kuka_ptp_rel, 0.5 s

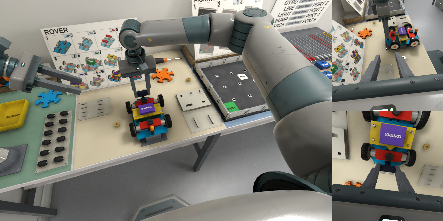R joints 88 21 -93 96 -93 86 -106, 608 -48 88, 0 0 -100, -1 100 0, 45. L joints 92 56 -99 98 -43 54 -67, 612 178 188, 0 -79 -62, -100 0 0, 46. Torso joints 658. Base. Camera 127 -19 589, 57 -17 -80, -27 -96 0

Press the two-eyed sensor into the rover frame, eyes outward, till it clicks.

R: PTP_REL {A1 -1.35, A2 -0.11, A3 -0.67, A4 -0.32, A5 -1.34, A6 -1.03, A7 -0.07}
R: GRIP(34.6)
